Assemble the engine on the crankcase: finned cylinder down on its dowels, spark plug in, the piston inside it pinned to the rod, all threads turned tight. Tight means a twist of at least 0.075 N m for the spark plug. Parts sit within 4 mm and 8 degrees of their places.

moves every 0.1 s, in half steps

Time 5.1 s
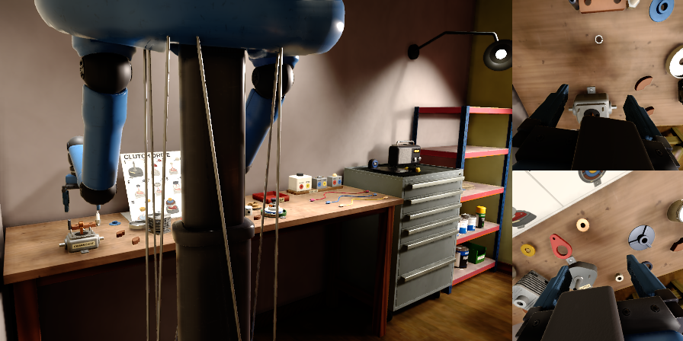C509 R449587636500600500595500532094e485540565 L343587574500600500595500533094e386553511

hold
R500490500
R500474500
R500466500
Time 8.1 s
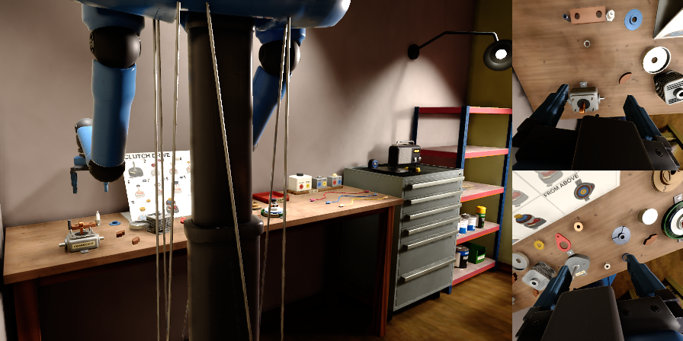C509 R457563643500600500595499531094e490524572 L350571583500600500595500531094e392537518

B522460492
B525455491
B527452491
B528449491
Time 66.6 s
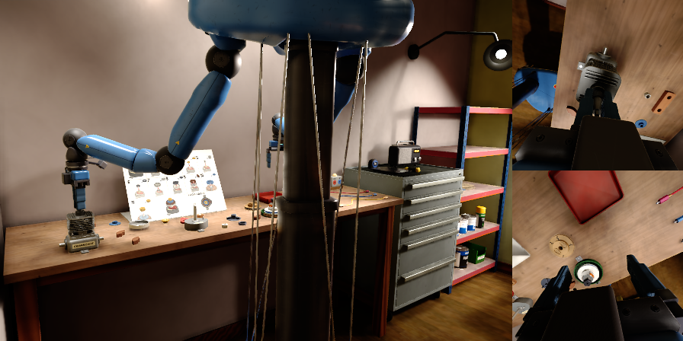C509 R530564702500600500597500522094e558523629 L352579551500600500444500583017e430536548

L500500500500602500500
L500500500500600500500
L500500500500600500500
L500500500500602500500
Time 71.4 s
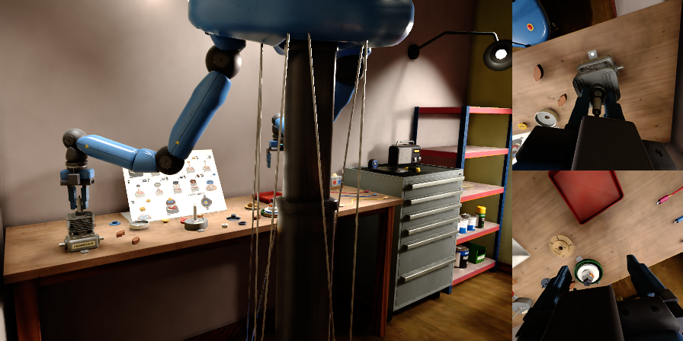C509 R530564702500600500597500522094e558523629 L351579551500600500402500478027e430536548

L500500500500402500500
L500500500501440502500
L500500500501480502500
hold
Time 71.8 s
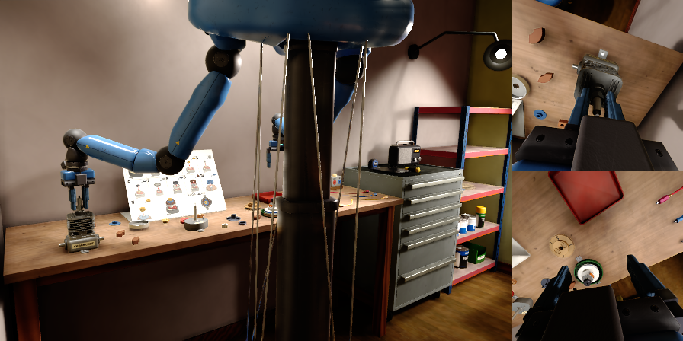C509 R530564702500600500597500522094e558523629 L351579551500600500423500436027e430537548

L500498500500500500472
hold
hold
hold
hold
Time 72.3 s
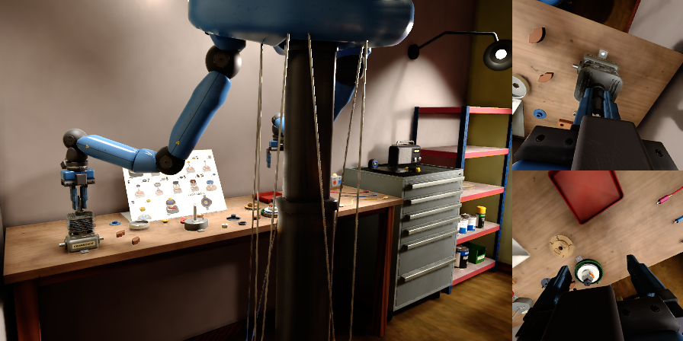C509 R530564702500600500597500522094e558523629 L351579552500600500423500436018e430536548

hold
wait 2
L502500499500546500500
L502500499500590500500
L502500499500602500500
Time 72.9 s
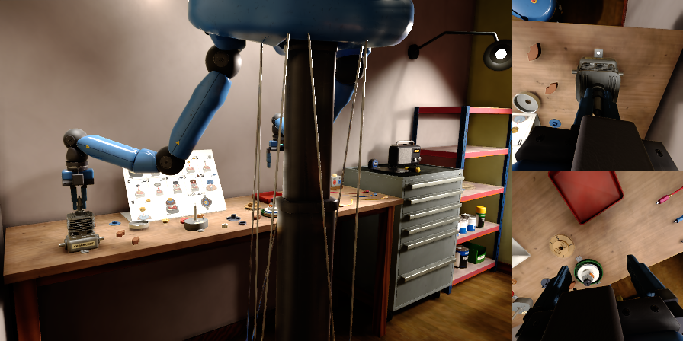C509 R530564702500600500597500522094e558523629 L351579552499600500406499465017e430537548

L500500500499604498500
L500500500499604498500
L500500500500604500500
L499500498500604500500
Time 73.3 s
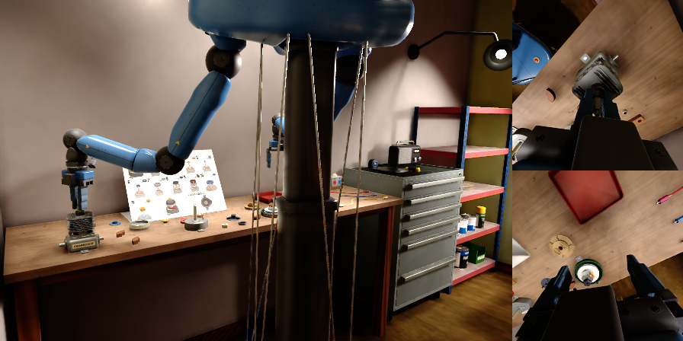C509 R530564702500600500597500522094e558523629 L352579552500600500410500543017e430536548

L499500498500604500500
L500500500500606500500
L500500500498604501500
L500500500500604500500
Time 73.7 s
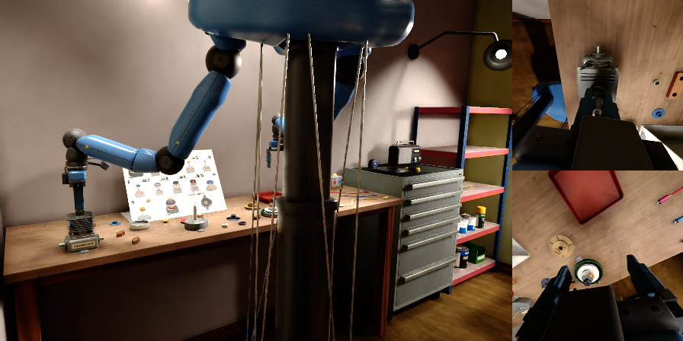C509 R530564702500600500597500522094e558523629 L352579552500600500459500591017e430536548

L500500500500604500500
L500500500499606502500
L500500500501606502500
L500500500500604500500
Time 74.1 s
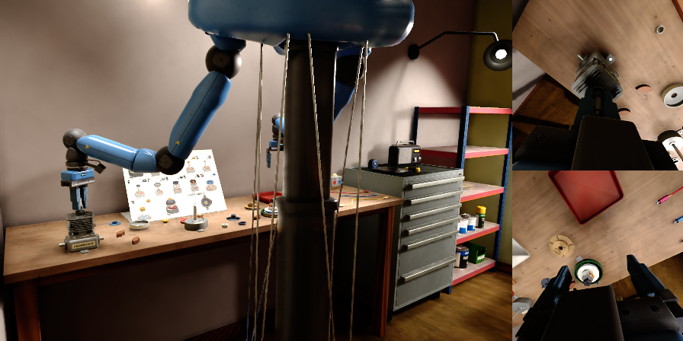C509 R530564702500600500597500523094e558523629 L352579551500600500538500593017e430536548

L500500500500604500500
L500500500500606500500
L500500500501604502500
L500500500501604502500
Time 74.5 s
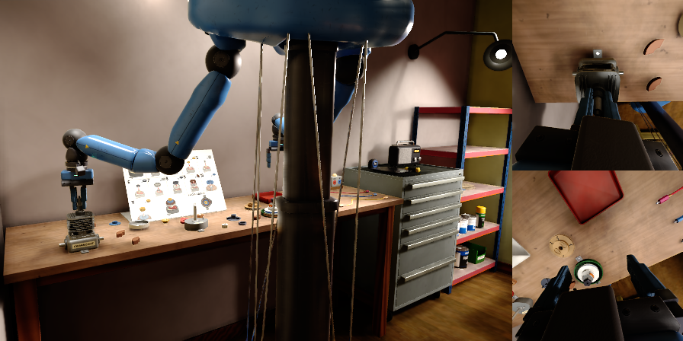C509 R530564702500600500597500522094e558523629 L352579551500600500596500528017e430536548

L500500500500604500500
L500500500500604500500
L500500500500606500500
L500500500500604500500
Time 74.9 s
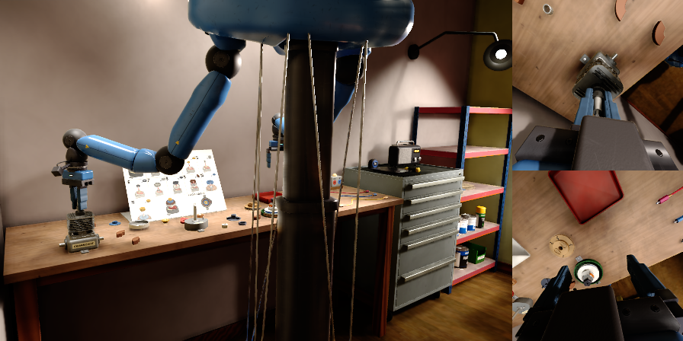C509 R530564702500600500597500522094e558523629 L351579551500600499586500450017e430536548

L500500500500604500500
L500500500502604499500
L502500499502598499510
L502500499500560500500
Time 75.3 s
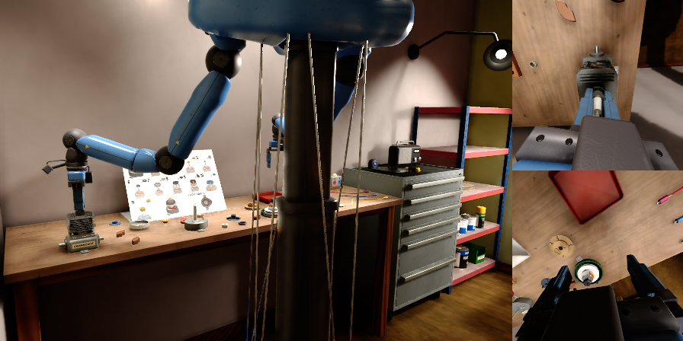C509 R530564702500600500597500522094e558523629 L351579551500600500534500406017e430536548

L500500500500520500500
hold
hold
hold
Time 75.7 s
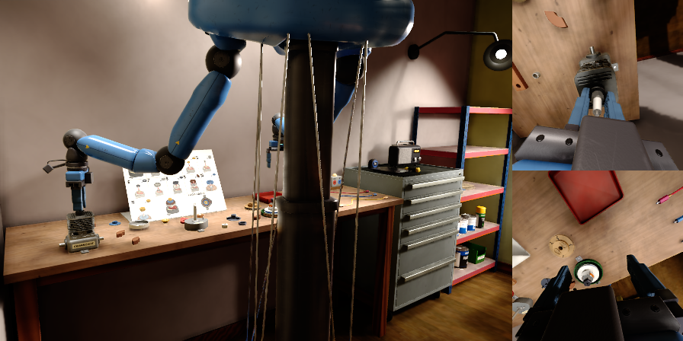C509 R530564702500600500597500522094e558523629 L351580551500600500517500401027e430536548

L500498500500492500500
L502498499500456500500
L502500499500416500500
L500500500500398500500
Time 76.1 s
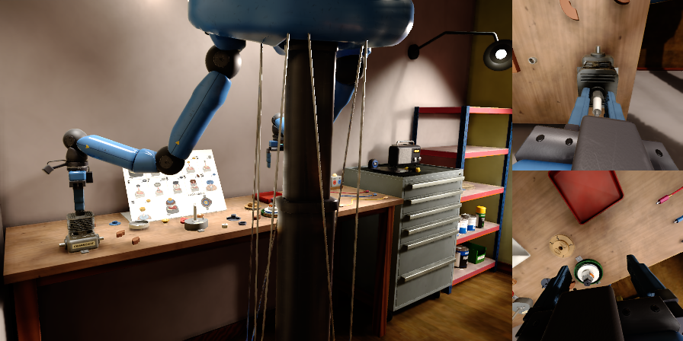C509 R530564702500600500597500522094e558523629 L352580551500600500549500413027e430536548

L500498500500396500500
L500498500500396500500
L500500500500396500500
L500500500500394500500
